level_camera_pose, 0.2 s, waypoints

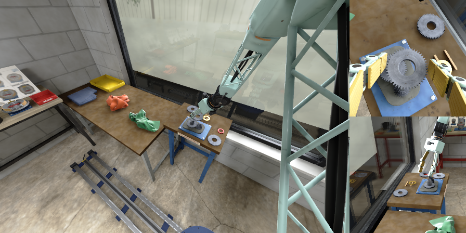R 183 624 671, -20 85 48, 91 -2 41, 95. Camera 1595, 0 69 72, 100 0 0
R546656418480585548591498541095

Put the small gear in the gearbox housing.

R538657416478585548591499542083
